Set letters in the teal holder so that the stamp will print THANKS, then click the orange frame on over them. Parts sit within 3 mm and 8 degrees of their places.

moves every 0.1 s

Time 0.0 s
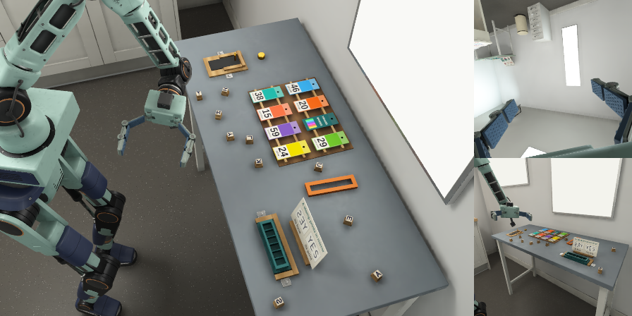C554 R449727413485507401598515486138e422643474

hold
B504499500
B513498500
B526496500
B539494500
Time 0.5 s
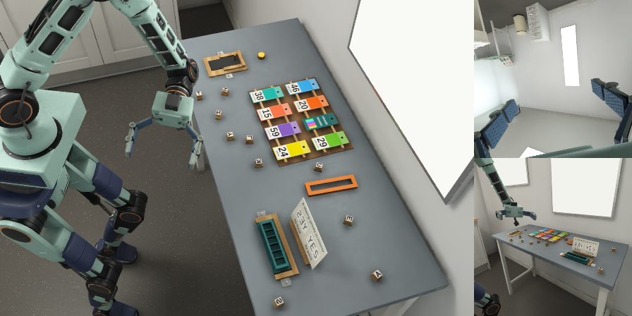C554 R456727410485507401598514486138e428643472

B549492500
B557490500
B561490500
B561490500
B558490500
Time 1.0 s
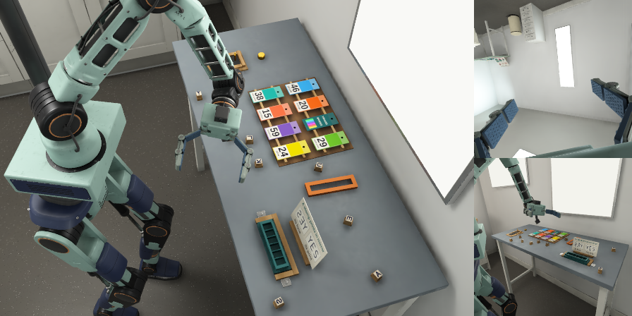C554 R488727400485507401598515486138e457643463

B553491500
B545493500
B536494500
B523496500
B511498500
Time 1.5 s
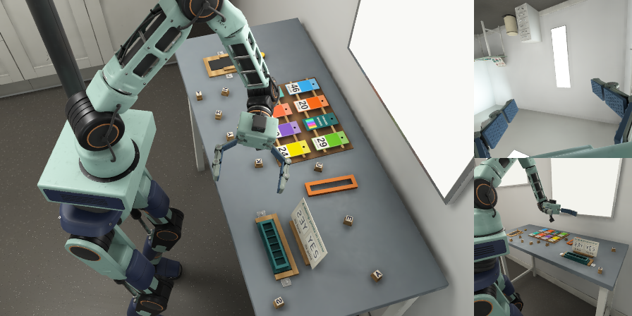C554 R507728394485507401598515486138e479643455

hold
hold
hold
hold
hold
hold
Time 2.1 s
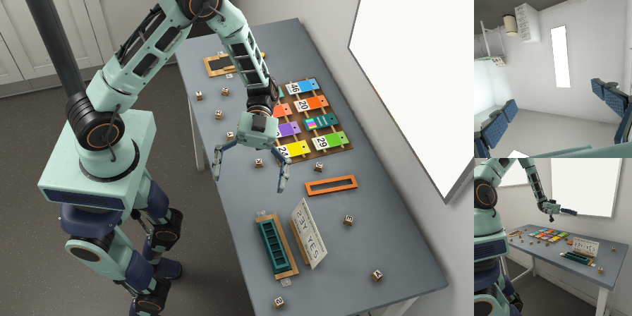C554 R507727394485507401598515486138e480643455

R501502503501499498500
R502504508502498493500
R503507515504496488500
R505511521506495483500
R506514528509494479500
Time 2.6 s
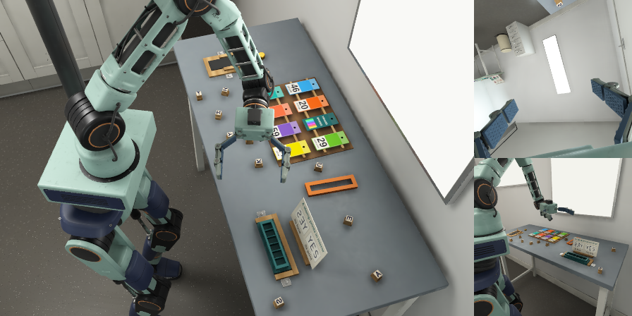C554 R509731401494516402600494493138e477641458

R506517535512494475500
R504518542515494472500
R502519546517495471500
R500520551520497470500
R497519555523499471500e472487509
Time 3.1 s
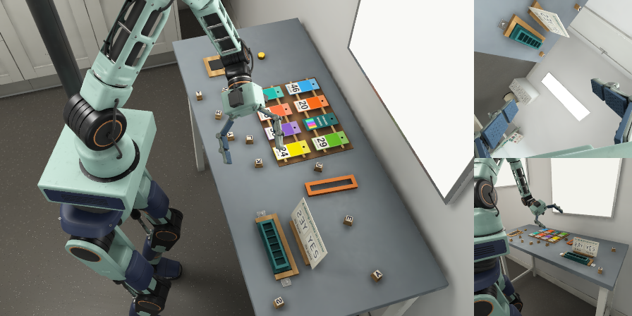C554 R511741424516539409586449493138e466635463

R493518557524500473500
R490516557525502475500
R487515555526503478500
R485512551524504482500
R484510545522504486500
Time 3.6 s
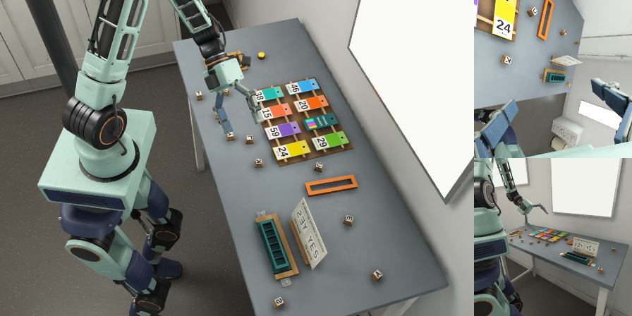C554 R505749457538564434552426458138e452629466

R484508539519504489500
R486506529515504492500
R489504521512503495500
R493502513508502498500
R497501505503501499500
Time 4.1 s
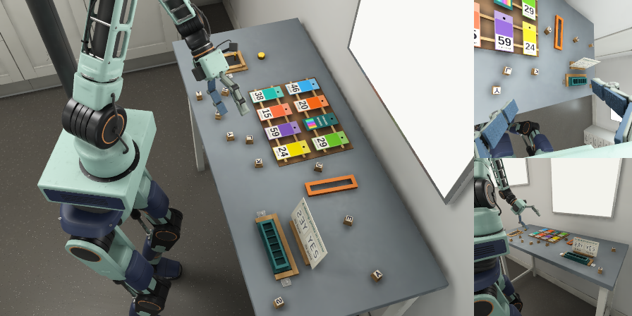C554 R499752469543573447540432439138e445626466

R500501502
hold
hold
hold
R500501502501500500500
R499505511505500498500
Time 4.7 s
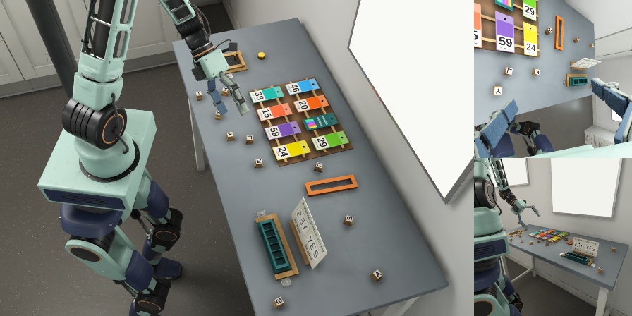C554 R499752470543573447540432439138e445627466

R496510525511500496500
R491515539517501494500
R486519550522502494500
R479521558526503496500
R471520561528504499500
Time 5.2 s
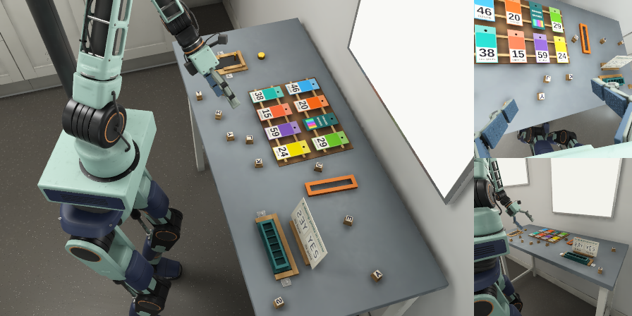C554 R493761493550582472532453418138e441628470

R464519561528505502500
R459517557526505505500
R460514547521504507500
R465510535517503507500
R475506524512502506500
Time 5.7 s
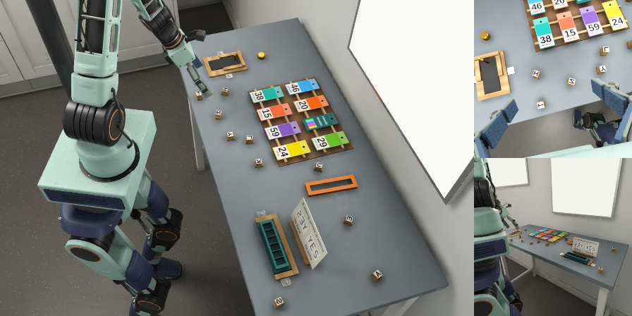C554 R473769521542590505525494403138e433629475

R486503512506501504500
hold
hold
hold
hold
